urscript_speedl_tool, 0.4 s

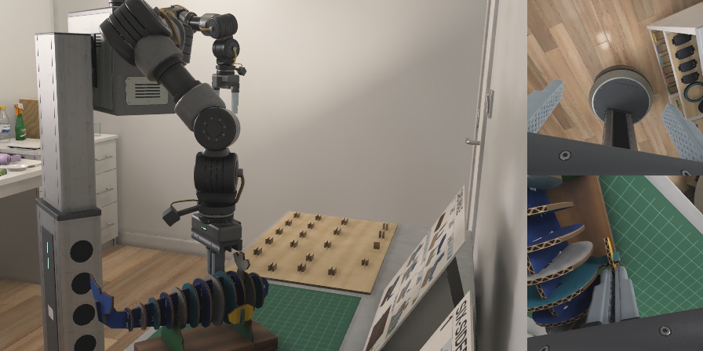R -79 411 1023, 0 100 0, -55 0 84, 3. L -131 183 2066, 0 100 0, 59 0 -81, 110. Base. Camera 515, 1 20 98, 100 -3 0

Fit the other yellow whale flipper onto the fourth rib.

speedl(in_tool([-0.006, 0.000, 0.000, 0.00, 0.00, 0.00]), a=5) # right
rq_move(213) # right
speedl(in_tool([0.000, 0.000, 0.000, 0.00, 0.00, 0.00]), a=5) # left
rq_move(0) # left
set_base([0.000, 0.000, 0.000])
